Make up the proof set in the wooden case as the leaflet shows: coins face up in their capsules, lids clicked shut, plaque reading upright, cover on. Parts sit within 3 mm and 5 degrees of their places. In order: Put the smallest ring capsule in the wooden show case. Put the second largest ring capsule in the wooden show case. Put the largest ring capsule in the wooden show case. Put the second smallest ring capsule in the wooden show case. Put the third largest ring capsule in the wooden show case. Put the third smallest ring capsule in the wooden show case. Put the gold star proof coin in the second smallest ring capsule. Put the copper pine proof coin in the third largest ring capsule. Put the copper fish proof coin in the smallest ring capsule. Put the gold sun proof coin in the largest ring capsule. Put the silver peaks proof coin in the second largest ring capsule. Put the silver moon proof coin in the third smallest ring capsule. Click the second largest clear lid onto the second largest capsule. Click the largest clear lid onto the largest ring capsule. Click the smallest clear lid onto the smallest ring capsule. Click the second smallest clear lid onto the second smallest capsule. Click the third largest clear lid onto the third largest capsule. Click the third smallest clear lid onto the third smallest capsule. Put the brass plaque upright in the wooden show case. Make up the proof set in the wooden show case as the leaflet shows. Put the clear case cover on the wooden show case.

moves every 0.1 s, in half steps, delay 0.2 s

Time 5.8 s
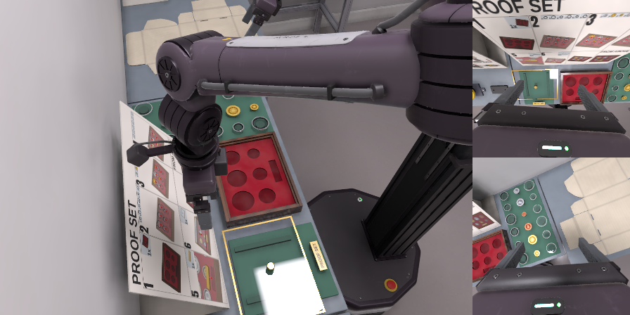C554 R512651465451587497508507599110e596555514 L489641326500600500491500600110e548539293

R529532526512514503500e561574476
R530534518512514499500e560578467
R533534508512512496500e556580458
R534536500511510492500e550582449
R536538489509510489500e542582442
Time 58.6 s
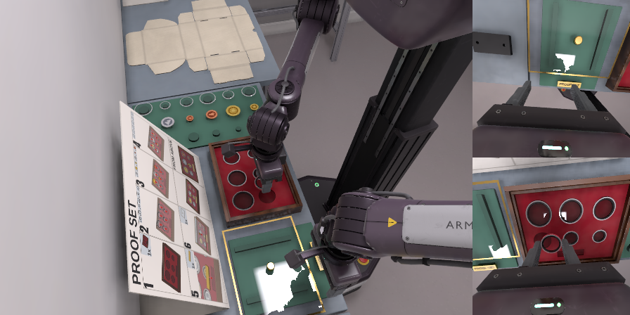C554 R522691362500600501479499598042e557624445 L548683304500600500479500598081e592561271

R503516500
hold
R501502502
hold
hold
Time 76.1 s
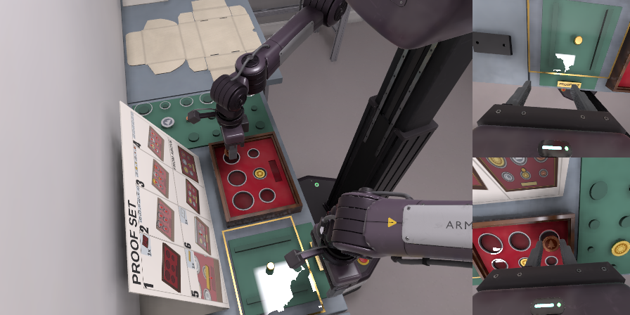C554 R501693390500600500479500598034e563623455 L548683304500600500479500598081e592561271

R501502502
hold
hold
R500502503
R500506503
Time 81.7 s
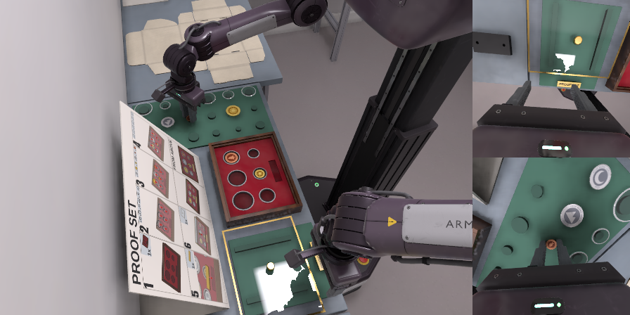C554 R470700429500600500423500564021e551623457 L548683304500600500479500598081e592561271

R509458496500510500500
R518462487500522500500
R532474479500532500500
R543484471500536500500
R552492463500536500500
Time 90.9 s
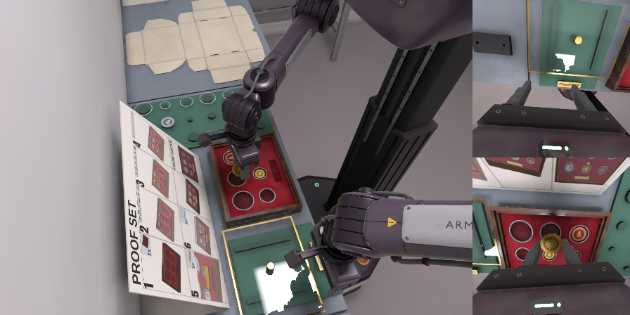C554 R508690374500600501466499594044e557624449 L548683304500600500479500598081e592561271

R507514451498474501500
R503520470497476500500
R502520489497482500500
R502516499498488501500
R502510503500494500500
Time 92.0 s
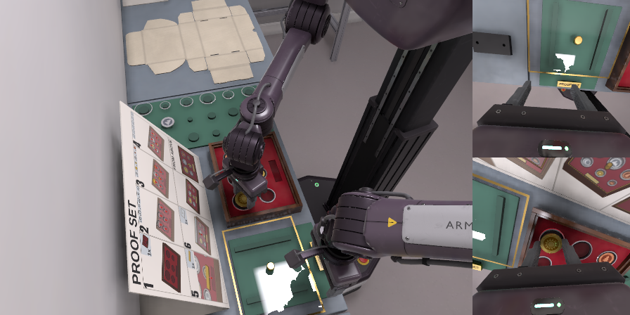C554 R509696355500600500440500580044e549622435 L548683304500600500479500598081e592561271

hold
R501498504
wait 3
R501504502
R498508501
R498508501
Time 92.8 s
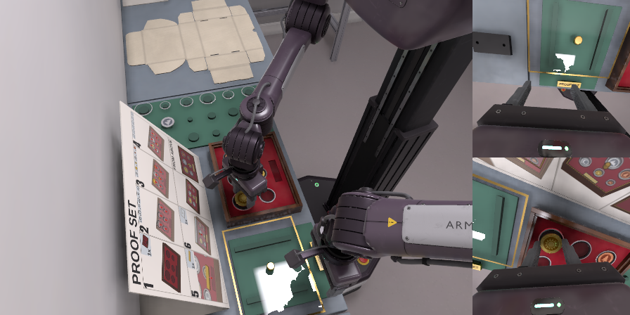C554 R509696356500600500440500580044e549622435 L548683304500600500479500598081e592561271

R501504502
R501502502
R501502502500500500510
R501500502500500500507
hold
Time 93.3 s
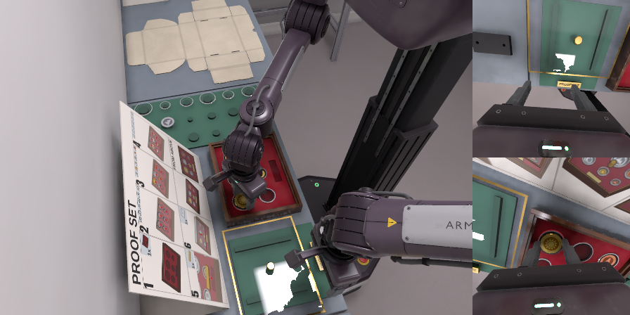C554 R509698356500600500440500580044e549622434 L548683304500600500479500598081e592561271

R501498504
hold
hold
hold
hold
hold
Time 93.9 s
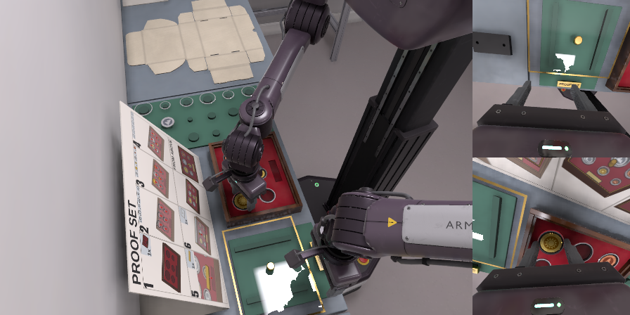C554 R509698356500600500440500580051e549622434 L548683304500600500479500598081e592561271

hold
R501484502
R501470504
R496466515500504500500
R492468530500510500500
R486476552500514500500
R475486572500516500500
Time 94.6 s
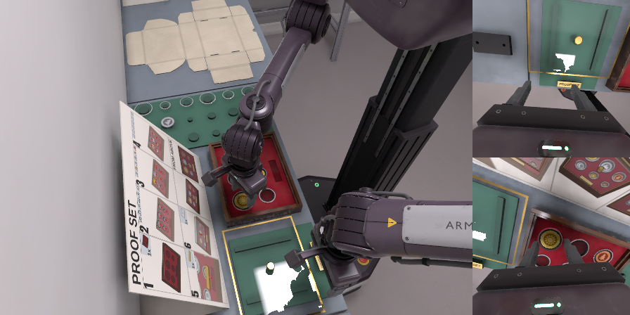C554 R508693357500600500441500581051e550622436 L548683304500600500479499598081e592561271

R469494587500516500500
R466498596500516500500
R461500600501516502500
R457500598501516502500
R453498595500516500500
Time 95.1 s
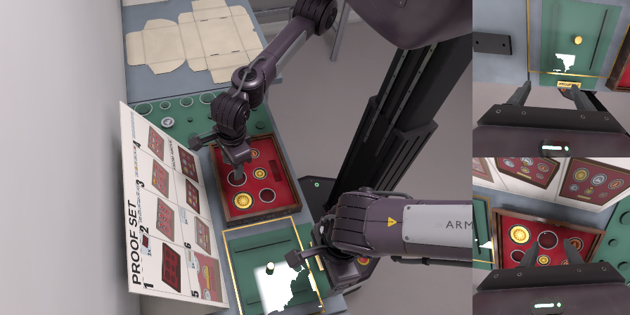C554 R501690377500600500453500588051e556624448 L548683304500600500479500598081e592561271

R449498593500516500500
R445500591500516500500
R440500588500518500500
R434500582501518502500
R427498577501516502500
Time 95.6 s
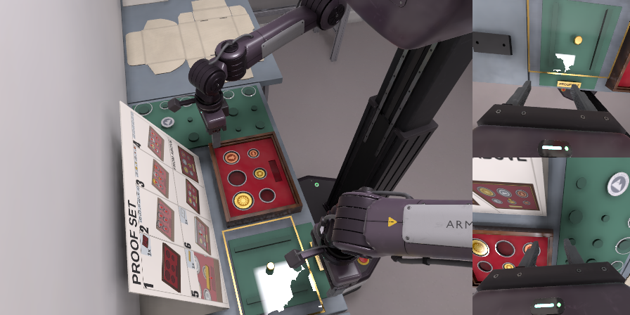C554 R489689400500600500466500594051e562624453 L548683304500600500479500598081e592561271

R419498568500516500500
R415500556500516500500
R418502540501516502500
R429506524501516502500
R449512515501516502500
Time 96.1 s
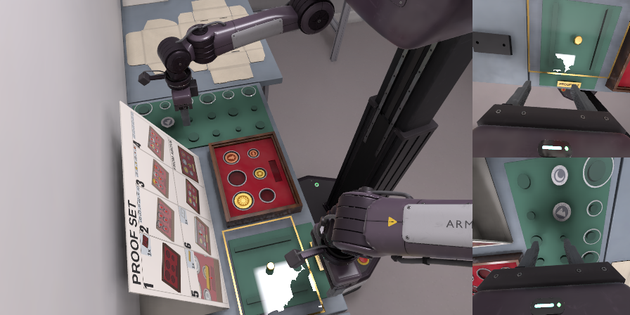C554 R466690422500600499483501599051e552624449 L548683304500600500479500598081e592561271

R470516507501516502500
R488516504500514500500e475494503
R497514502500508500500
R500508503500504500500
hold
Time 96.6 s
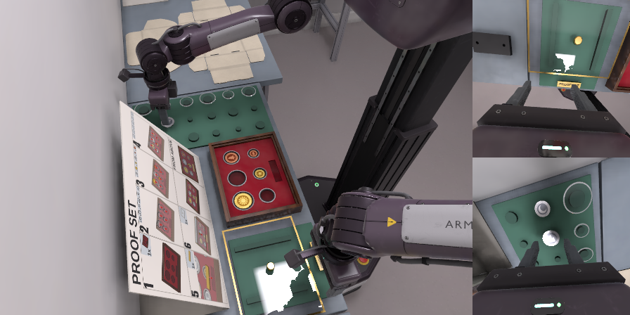C554 R453694425500600500498500600051e539621448 L548683304500600500479500598081e592561271

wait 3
R503500500
hold
R504500502
hold
hold
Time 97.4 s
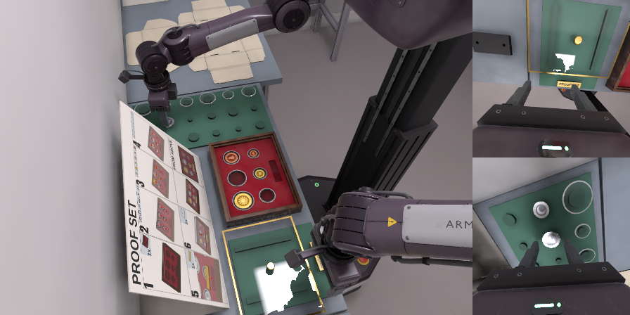C554 R453695425500600500500500600051e539621448 L548683304500600500479500598081e592561271

R501498502
R501504502
R500514500
R500520503
R500518503
R501512502
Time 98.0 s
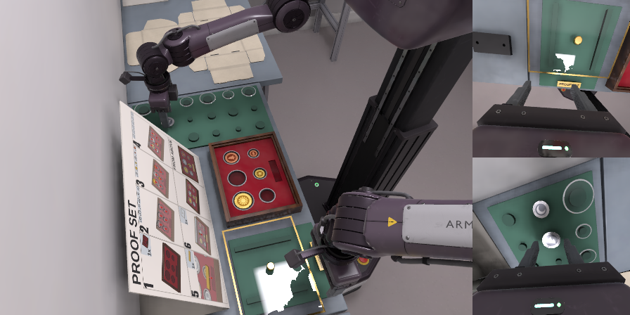C554 R453697425500600500500500600051e538621448 L548683304500600500479500598081e592561271

R501506502
hold
hold
R501500502498500501480
hold
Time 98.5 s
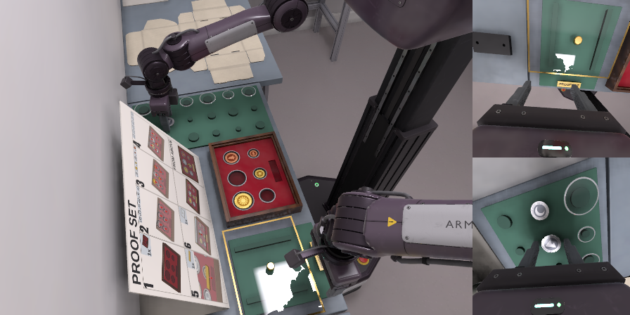C554 R453700425500600500500500600051e537621448 L548683304500600500479500598081e592561271

hold
R501498502
hold
hold
hold
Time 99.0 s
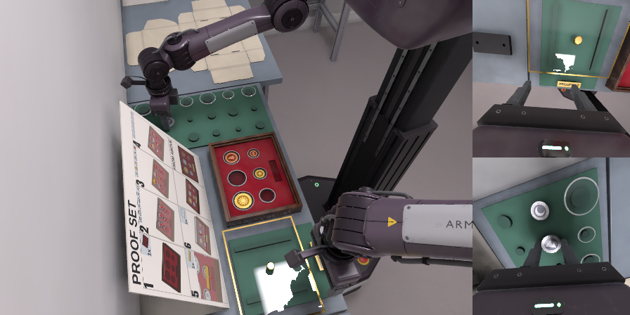C554 R453700425500600500500500600039e538621448 L548683304500600500479500598081e592561271

hold
R501480502
R504462502
R516458501500496500500
R530464498500492500500
R547472491500490500500
R566482482500488500500
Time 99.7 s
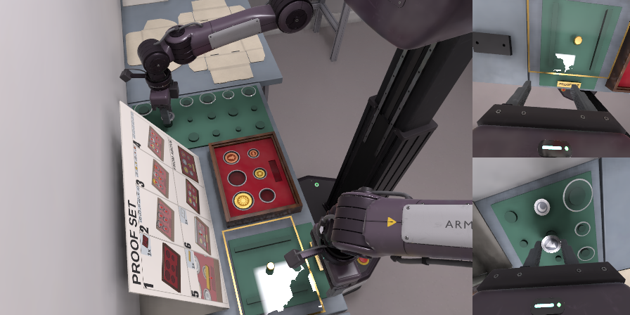C554 R455693425500600500498500600039e541622448 L548683304500600500479500598081e592561271

R578492468500488500500
R585498457500488500500
R580500447502488499500
R574500439499488498500
R569500431499486498500
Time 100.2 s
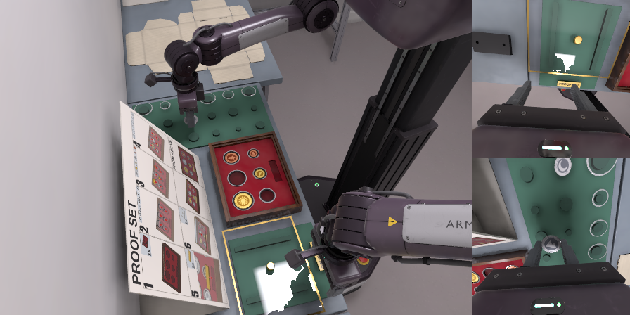C554 R475689416499600500486500599039e557624451 L549683304500600500479500598081e592561271

R565500426500486500500
R558500424500488500500
R556500420499488498500
R552498418499488498500
R549498418498486501500
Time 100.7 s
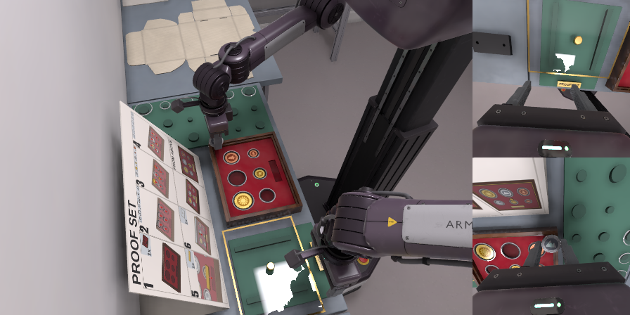C554 R492690395500600501474499597039e561624454 L548683304500600500479500598081e592561271

R541504426498486501500
R533510439497488500500
R524516458499488498500
R516520474500488500500
R506520488498490501500
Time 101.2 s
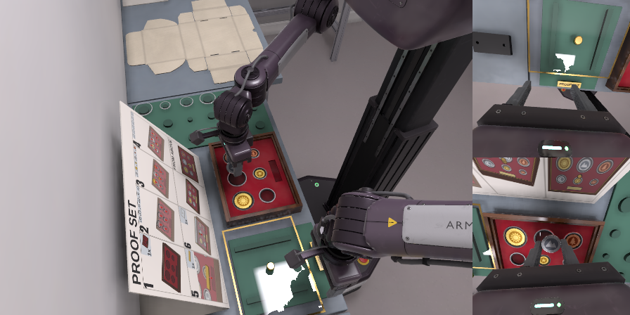C554 R503691376500600500464500593039e557624449 L548683304500600500479500598081e592561271

R502516499498494501500
R502510503
R502502503500498500500
hold
hold
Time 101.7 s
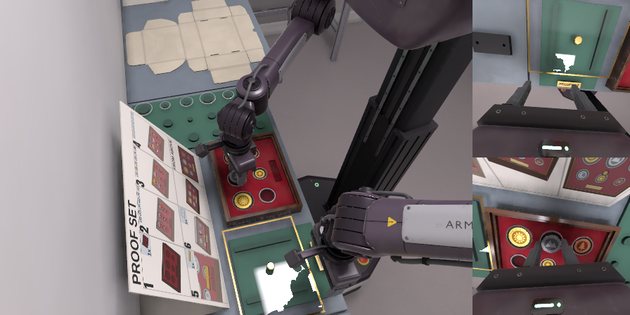C554 R505696372499600500457500590039e555624447 L548683304500600500479500598081e592561271

hold
hold
R500498503
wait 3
R501504504
R502510503
R502510503
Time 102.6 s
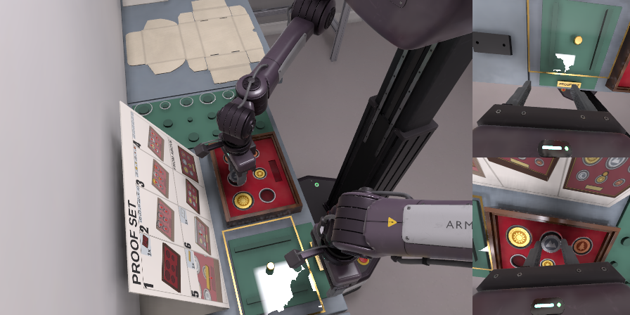C554 R505696373499600500456500590039e554624447 L548683304500600500479500598081e592561271

R501506502
hold
R501500502500500500510
R502500503500500500508
hold
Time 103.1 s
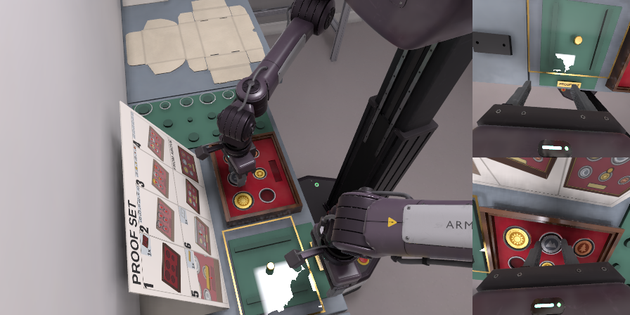C554 R505698373499600500456500590039e554624447 L548683304500600500479500598081e592561271

hold
hold
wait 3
R500484503
R501470504
R496466515
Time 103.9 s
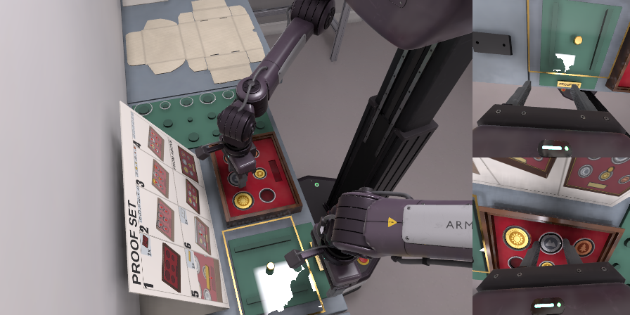C554 R505698373499600500456500590047e554624447 L548683304500600500479500598081e592561271

R491470529500500500495
R482476550
R473484569
R463494583500502500500
R457498590
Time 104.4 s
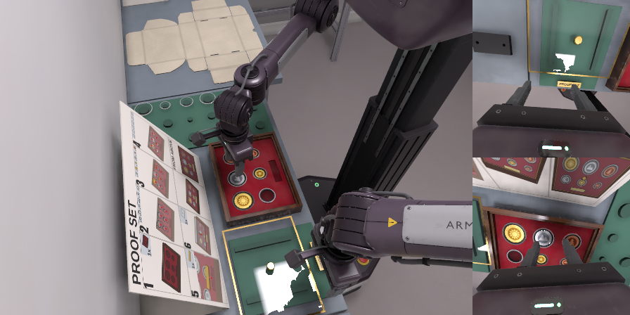C554 R502690379499600500456500590047e557624451 L548683304500600500479499598081e592561271

R447500590
R441500586
R434500579
R428498574
R420498567500502500500
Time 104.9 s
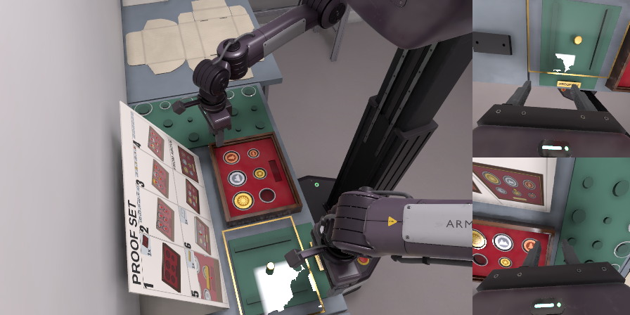C554 R491690400499600500457500590042e563624454 L548682304500600500479500598081e592561271

R414500559
R408498547
R404498537
R400498525
R400498515
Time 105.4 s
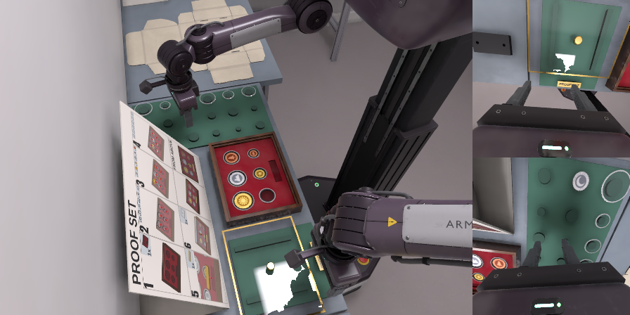C554 R469690418500600499458501591042e550624449 L548683304500600500479500598081e592561271

R409500507501502502500
R427506501
R450512499
R472516498
R488516501
